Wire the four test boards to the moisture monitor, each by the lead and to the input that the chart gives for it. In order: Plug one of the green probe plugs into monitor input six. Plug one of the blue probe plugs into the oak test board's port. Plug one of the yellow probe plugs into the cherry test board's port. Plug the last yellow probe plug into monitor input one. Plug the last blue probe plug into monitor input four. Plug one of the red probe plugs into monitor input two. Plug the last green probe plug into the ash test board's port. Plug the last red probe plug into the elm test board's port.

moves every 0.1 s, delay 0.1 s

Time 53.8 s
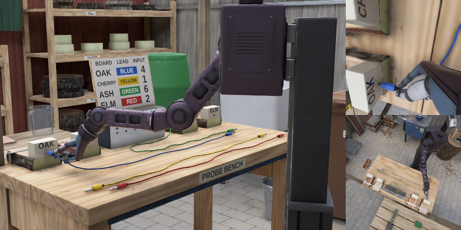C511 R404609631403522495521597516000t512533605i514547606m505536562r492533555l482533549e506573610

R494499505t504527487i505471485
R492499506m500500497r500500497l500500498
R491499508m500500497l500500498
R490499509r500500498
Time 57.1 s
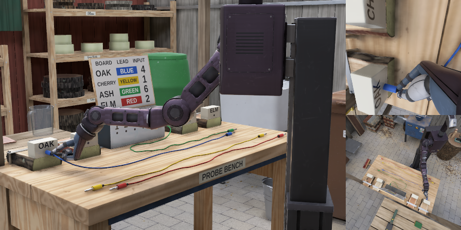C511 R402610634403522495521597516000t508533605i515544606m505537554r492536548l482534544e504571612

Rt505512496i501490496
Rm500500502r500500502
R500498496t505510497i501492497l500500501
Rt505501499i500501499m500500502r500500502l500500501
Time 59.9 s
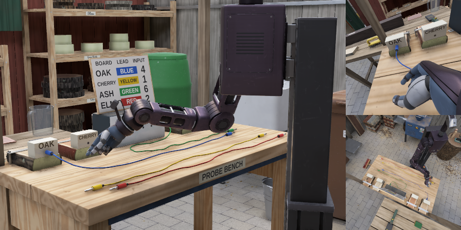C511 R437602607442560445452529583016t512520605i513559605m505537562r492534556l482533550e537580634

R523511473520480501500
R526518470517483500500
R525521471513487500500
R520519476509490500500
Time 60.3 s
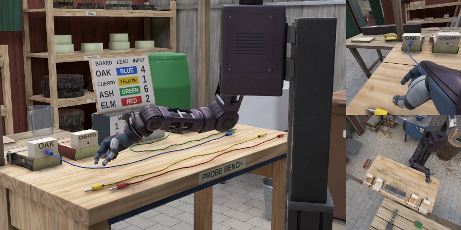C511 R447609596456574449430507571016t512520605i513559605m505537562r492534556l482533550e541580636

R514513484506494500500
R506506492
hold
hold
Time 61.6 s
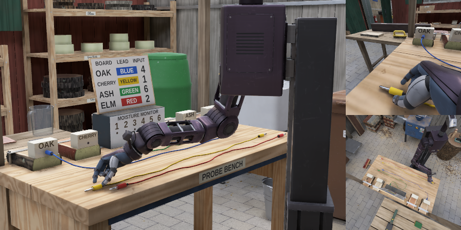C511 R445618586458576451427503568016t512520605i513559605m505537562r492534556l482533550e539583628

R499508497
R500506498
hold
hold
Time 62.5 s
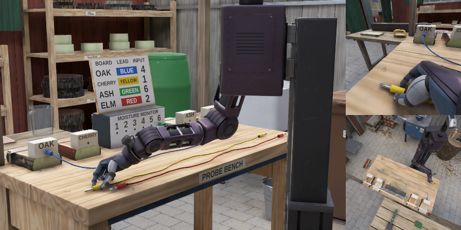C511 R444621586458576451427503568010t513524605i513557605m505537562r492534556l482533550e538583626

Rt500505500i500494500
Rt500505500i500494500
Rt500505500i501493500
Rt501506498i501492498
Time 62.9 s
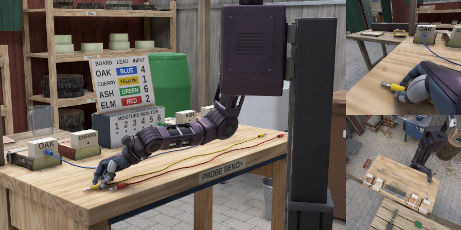C511 R444621586458576451427503568003t513529605i513553606m505537562r492534556l482533550e538583626

R500501498t502516493i503483493m500500498r500500498l500500498
R500501498t503524488i505475487m500500497
Rt503526487i505474487r500500497
Rt502519492i503482492m500500497l501500498
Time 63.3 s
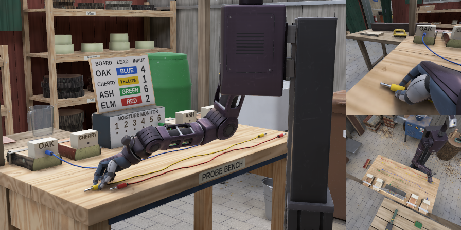C511 R444621586458576451427503568001t513530604i513551605m505537561r492534554l482533549e538583626

Rt502516494i503485494r500500498
Rt501511496i502489496m500500497r500500498l501500498
Rr500500498l500500498
Rm500500497r500500498l500500498
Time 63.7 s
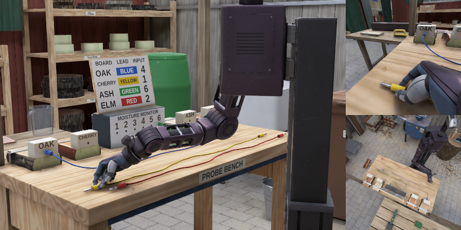C511 R444621586458576451427503568001t513530604i513551605m505537557r492533551l483533546e538583626

Rr500500498l500500498
hold
Rm500500498r500501498l500501499
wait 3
R500496499m500501499r499501499l500501499
R500490500500501500500
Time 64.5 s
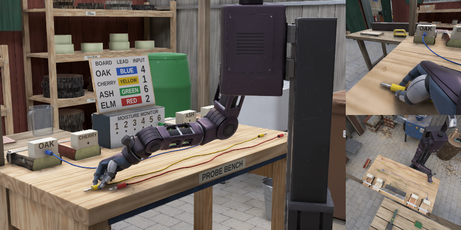C511 R444621586458576451427503568002t513530604i513551605m506537553r492534548l482534544e538583626

R500482506496505500500
R501478514491509500500
R502481523485514499500
R502486530481518499500e513498509
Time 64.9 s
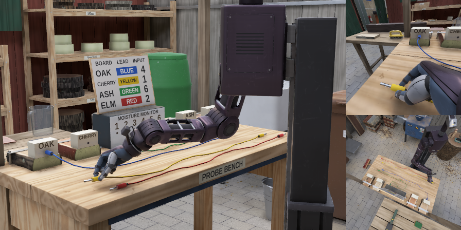C511 R444613591453571448434511575002t513530604i513551605m506538552r491535547l482535543e540583628

R502489532479520499500e514499507
R502491533479521500500t502513495i502487495r500501499e515500505
R502491532479521500500t502516494i503484494
R502492532479521499500t502513496i502487496
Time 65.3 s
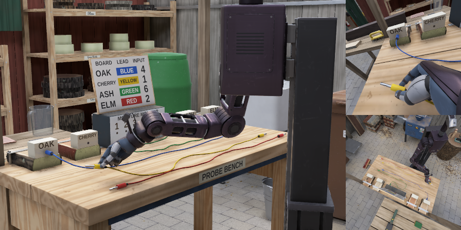C511 R445610602440558444453531583002t513530604i513551605m506538552r491535547l482535543e545583630

R502492532479520499500t502516494i502485494
R502493533479520499500t502518493i502482493
R502494534479521499500t503521491i503479491
R502493534479521499500t503523490i504477490e506500500
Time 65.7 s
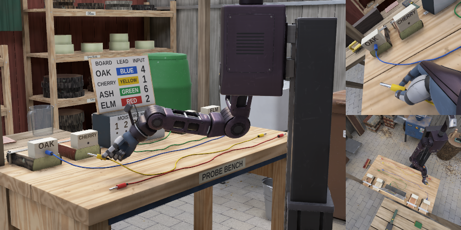C511 R445606615426543448476555580002t513530604i514551605m506538552r491536547l482535543e549583630

R502494534479521499500t504525488i504475488e504499501
R501494535480520499500i503476488e502499501
R501495535480520499500e501500499
R501495535480521499500e499501499
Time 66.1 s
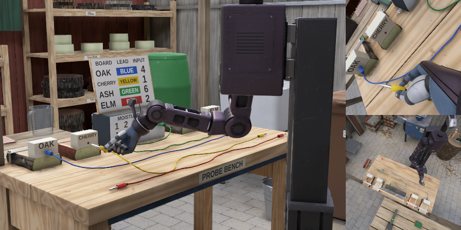C511 R446603631413530462499578563001t512531604i513551605m506538552r491536547l482535543e551583630

R501496535479521500500
R499497536479520500500
R494502537480519499500
R488507536482518499500
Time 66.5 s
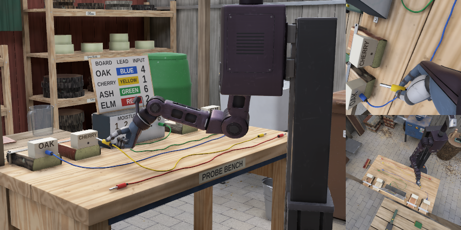C511 R446602644405522477511591540001t512531604i513551605m506538552r491536547l482535543e550583630

R482513532486514499500
R480516525491510500500
R482515517494506500500
R487511511496504500500
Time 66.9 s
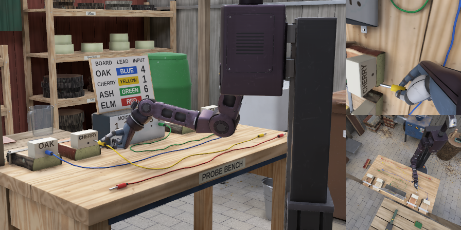C511 R439607656402519490517596521001t512531604i513551605m506538552r491536547l482535543e541582630

R493505506
R498502502500501499500t504518493i503482493r500501500
Rt504511496i502489496
hold
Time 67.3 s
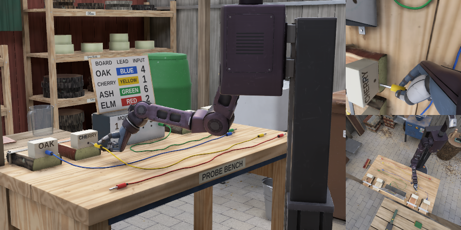C511 R436609659402520492518597518002t513530604i513551605m506538552r492536547l482535543e536581630

hold
Rt501511496
hold
R500499500
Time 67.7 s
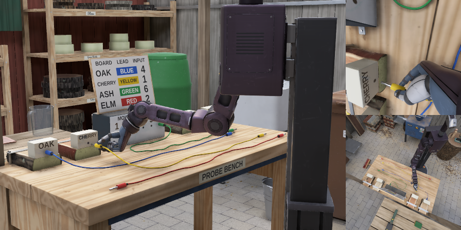C511 R436609658402520492518597518002t514530604i513551605m506538552r492536547l482535543e536581630

R499499501499500499500
R499499502
R499500502499499499500
R499500501499499499500
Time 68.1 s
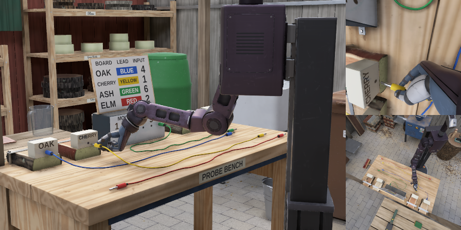C511 R436609659403521491519597517002t514530604i513551605m506538552r492536547l482535543e536581631

hold
hold
R500499499
R499499500t500511496
hold
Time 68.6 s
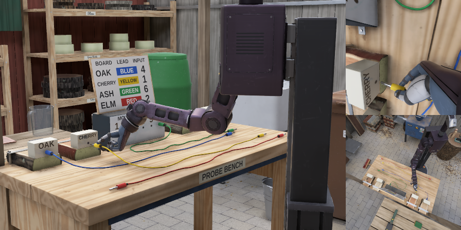C511 R436609660403521491520597517002t514530604i513551605m506538552r492536547l482535543e535580632

R499499500
R499499500
R499499500500500499500
R499500500
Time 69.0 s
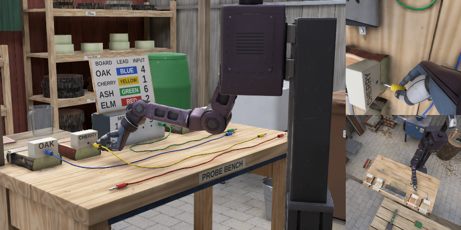C511 R435609660403521491520597517002t513530604i513551605m506538552r492536547l482535543e534580632

hold
R500500499
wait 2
R500499499500500501500
R498499501501499501500
R497500502501499501500
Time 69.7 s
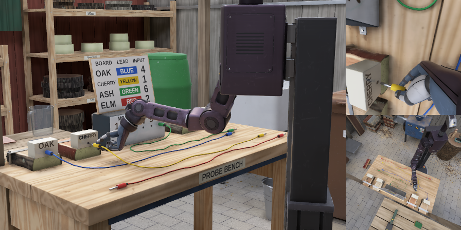C511 R435609660403522491520597517002t513530604i513551605m506538552r492536547l482535543e534580632

R497500503501499501500
R497499502
R497499502e498497505
R496499502
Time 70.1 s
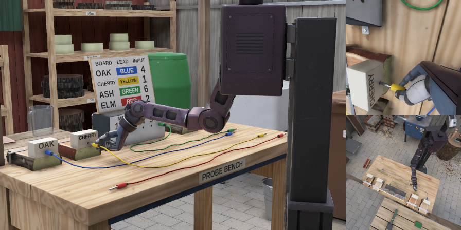C511 R434609662403521490519597518002t513530604i513551605m506538552r492536547l482535543e533579633

R496499503
R496499504
R496499504
R496499503
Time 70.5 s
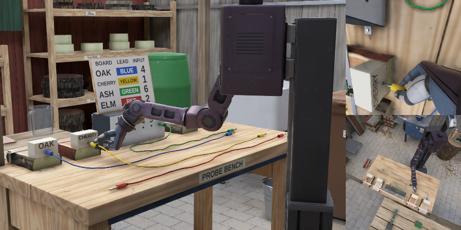C511 R432609663403521490519597518002t513530604i513551605m506538552r492536547l482535543e531578634

R496498503
R496498503t501514496i502485495
R495499504t502516494i503482493
R495499503t504519493i504480492
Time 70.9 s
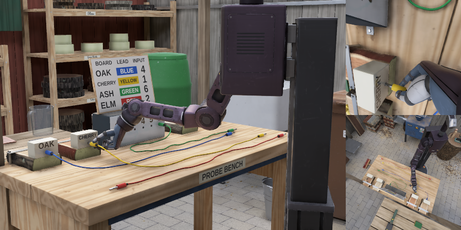C511 R431609664403521489519597518002t512530604i513552605m506538552r492536547l482535543e530577635

Rt505521491i504477490
Rt506523490i504475488
Rt504523489i502474487
hold
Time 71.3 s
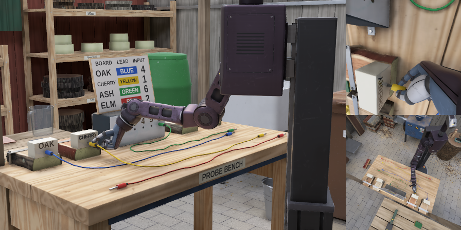C511 R430609665403521490519597518001t512531604i515551605m506538552r492536547l482535543e529577635

Rt506524489
R499499499t505523490i504476489
R500499499t503511496i502488496
R501500498t500499500i500501500
R502500498t500498500i500502500
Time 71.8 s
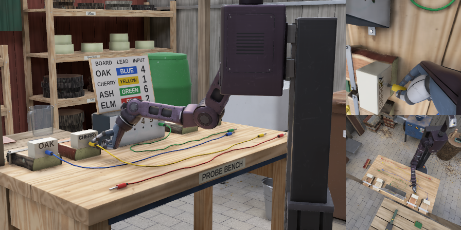C511 R430609665403521490519597518001t511531604i514551605m506538552r492536547l482535543e529577635

Rt500496500i500504500
R503500496
R506500492t500499500i499500500m500499502r500499502l500499502
R508500489t501504500i499495500m500499510r500497509l500498507
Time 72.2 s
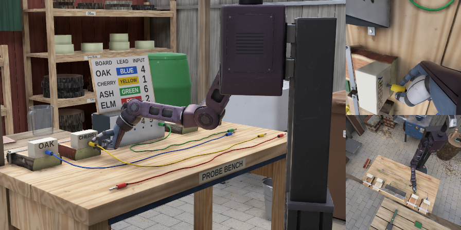C511 R431609665403521490519597518007t511527604i514555605m506538552r492536547l482535543e530577635

R509500489i500495500
R507499492t501504500i501494500
R504500495t501504500i501494500
Ri501494500
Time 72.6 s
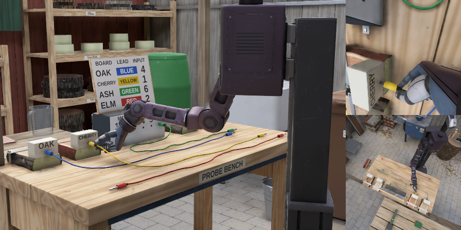C511 R434609661403521490519597518000t512531604i513551606m506537562r492533555l482533549e533579633

Rt500503500
R499499500t501505498i501492497
R497499502t502516494i503482493m500500498r500500498l501500499
R495499503t503524489i505474487m500500497l501500498
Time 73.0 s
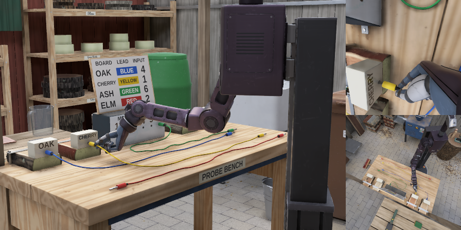C511 R434609661403521490519597518000t512532605i514547606m506537562r492533556l482533550e533579633

R494499505t504525488i506473486r500500497
R493499506m500500497l501500498
R491499507r500500498l501500498
R490499507m500500497r500500498
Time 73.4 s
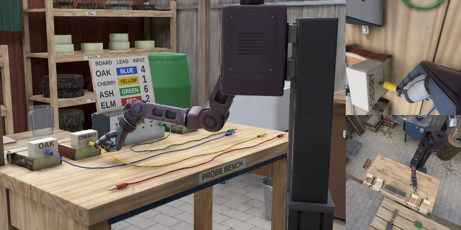C511 R433610662403521489519597517000t509534604i513547606m506537559r492533553l483533547e531578634

R489499508t507524489r500500498l500500498
R488499509
R486499510m500500498r500500498l500500498
R484499511
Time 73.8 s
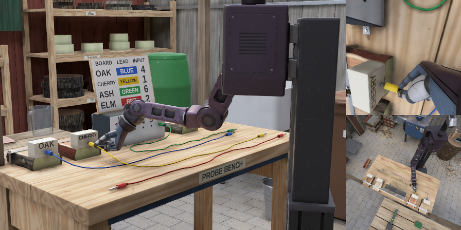C511 R433610663403522489520597517000t507534603i513546606m506537556r492533551l482533545e530578634

R483498512
R482498512t509524489m500500498r500501498l500501499
R482498512
hold
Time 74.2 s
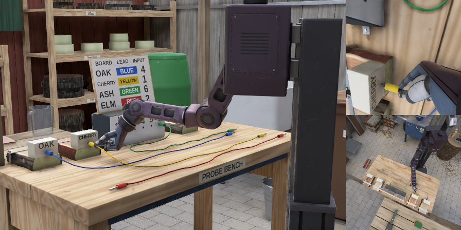C511 R433610663403522488520596517000t506534603i513546606m506537554r492534549l482534544e529577635

hold
R483498513
R484497513
R484497514m500501499r500501499l500501500
R484497514
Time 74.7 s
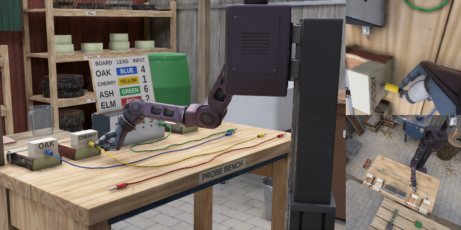C511 R433610663403523488520596517000t506534603i513546606m506537553r492534548l482534543e529577635

hold
R484497514
Rr499501500
hold
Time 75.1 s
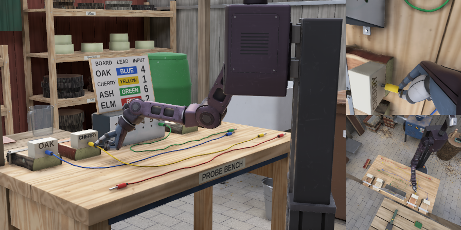C511 R432609665403522489520597517000t506534603i514546606m506538552r492535547l482535543e528576635

hold
hold
R492498504
R493498502
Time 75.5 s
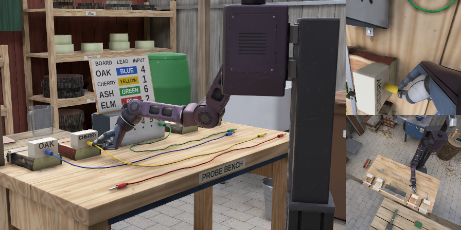C511 R431610665403522489520597517000t506533604i514545605m506538552r491536547l482535543e528576636

R496498499
R498498496
R499498495
R500499494
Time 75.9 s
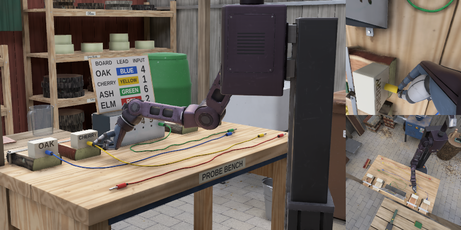C511 R432610665403521490519597517000t507533604i514545605m506538552r491536547l482535543e530577635

R500499494
hold
Rt507524489i505477488
Rt506521491i504483491m500500501
